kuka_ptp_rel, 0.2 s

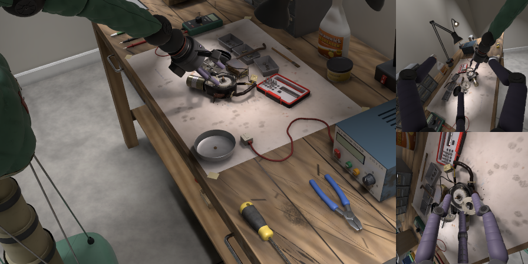R joints 4 22 86 24 125 -13 66, 694 -163 97, 61 4 -80, -34 -89 -30, 45. L joints 25 19 23 108 85 68 26, 533 136 357, 48 -87 -7, -87 -49 7, 102. Torso joints 419. Camera 240 -1213 870, 26 71 -65, 90 -42 -11

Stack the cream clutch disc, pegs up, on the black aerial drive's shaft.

R: PTP_REL {A1 -1.10, A2 5.35, A3 -4.96, A4 -1.09, A5 1.10, A6 -1.07, A7 -0.36}
R: GRIP(42.9)
